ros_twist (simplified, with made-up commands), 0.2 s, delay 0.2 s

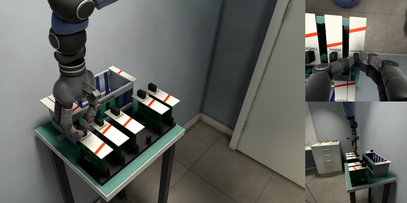R 737 129 146, 0 3 -100, 6 100 3, 9, tips 0 -16 176, 15 16 178, -15 16 177. Camera 275 429 652, 46 -63 -62, -79 -62 4

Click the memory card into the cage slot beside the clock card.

twist: {linear: {x: -0.006, y: -0.001, z: 0.167}, angular: {x: -0.04, y: 0.01, z: 0.00}}
gripper: {position: 0.000}
thumb: {thumb_x: 0.000, thumb_y: 0.000, thumb_z: 0.000}
index: {index_x: 0.000, index_y: 0.000, index_z: 0.000}
middle: {middle_x: 0.000, middle_y: 0.000, middle_z: 0.000}
